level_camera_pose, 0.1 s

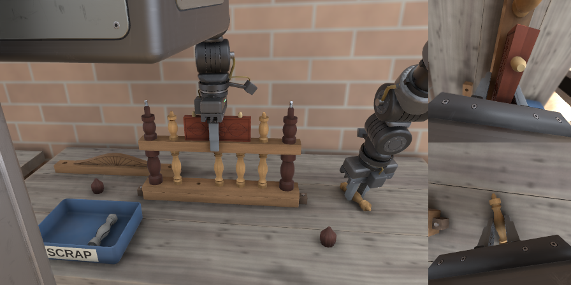R 337 477 721, -7 94 33, 98 0 21, 22. L -8 335 751, 0 100 0, -14 0 -99, 36. Camera 495, -2 41 91, 100 4 0
R584619430493594533598500521022 L498584438500600500486500401036

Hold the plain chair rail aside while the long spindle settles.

R584615430492594533597500522000 L498584438500600500486500401000
